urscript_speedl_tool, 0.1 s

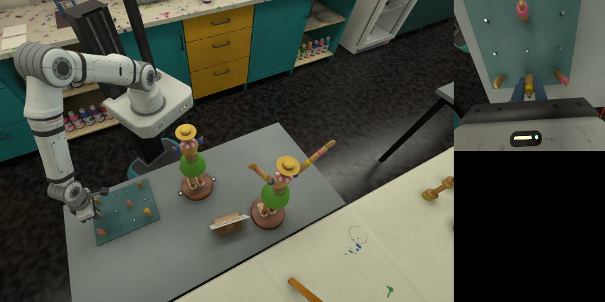R -503 890 315, 1 100 -1, 44 -1 -90, 18. Base. Camera 1662, 1 82 57, 100 -1 0

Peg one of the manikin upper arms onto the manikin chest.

speedl(in_tool([0.139, -0.028, -0.188, 0.00, 0.00, 0.00]), a=5)
rq_move(253)
set_base([0.000, 0.000, 0.00])
